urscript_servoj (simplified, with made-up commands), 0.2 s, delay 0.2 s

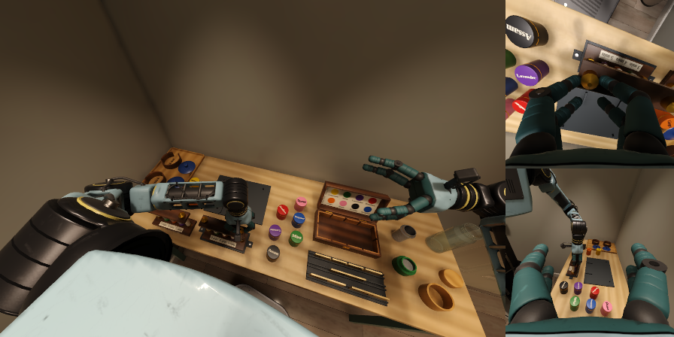R joints 33 38 -23 89 129 -89 9, 446 -113 410, -26 96 -12, 95 28 15, 112, tips 19 -66 131, 19 66 131, -19 66 131, -19 -66 131. L joints 16 53 -53 127 43 -90 -1, 309 187 126, 0 0 -100, -49 87 0, 24, tips 18 20 131, 19 -19 132, -19 -19 131, -19 20 131. Torso joints 912. Base. Camera 121 36 747, 56 30 -78, 47 -88 0
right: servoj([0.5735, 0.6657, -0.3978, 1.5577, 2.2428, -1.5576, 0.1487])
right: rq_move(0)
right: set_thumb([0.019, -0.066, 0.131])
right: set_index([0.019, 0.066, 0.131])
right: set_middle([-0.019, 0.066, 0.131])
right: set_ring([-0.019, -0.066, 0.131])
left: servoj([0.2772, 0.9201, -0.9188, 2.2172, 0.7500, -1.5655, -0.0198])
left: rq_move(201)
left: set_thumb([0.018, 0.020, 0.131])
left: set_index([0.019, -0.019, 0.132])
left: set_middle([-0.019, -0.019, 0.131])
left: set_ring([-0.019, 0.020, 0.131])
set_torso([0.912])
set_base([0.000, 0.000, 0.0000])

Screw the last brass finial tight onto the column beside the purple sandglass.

left: servoj([0.2773, 0.9202, -0.9188, 2.2172, 0.7500, -1.5656, -0.0209])
left: rq_move(202)
left: set_thumb([0.018, 0.021, 0.131])
left: set_index([0.019, -0.018, 0.131])
left: set_middle([-0.019, -0.012, 0.131])
left: set_ring([-0.019, 0.014, 0.131])
set_base([0.000, 0.000, -0.0001])
